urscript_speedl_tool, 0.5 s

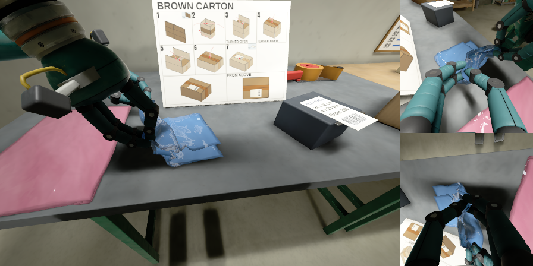R -97 165 186, 35 93 6, -92 36 -14, 0, tips 0 -6 145, 12 1 147, -12 4 146. L -135 155 297, 79 50 -35, -40 -1 -92, 0, tips 0 4 146, 12 -8 147, -12 -7 147. Base. Head -7 40. Camera 235, 0 65 76, 100 0 0

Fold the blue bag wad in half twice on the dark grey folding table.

speedl(in_tool([0.000, 0.021, 0.010, 0.04, 0.02, 0.04]), a=5) # right
rq_move(255) # right
set_thumb([0.000, 0.000, 0.000]) # right
set_index([0.000, 0.000, 0.000]) # right
set_middle([0.000, 0.000, 0.000]) # right
speedl(in_tool([-0.014, 0.005, -0.005, 0.02, 0.00, -0.01]), a=5) # left
rq_move(255) # left
set_thumb([0.000, 0.000, 0.000]) # left
set_index([0.000, 0.000, 0.000]) # left
set_middle([0.000, 0.000, 0.000]) # left
set_base([0.000, 0.000, 0.000])
set_head([0.00, 0.00])
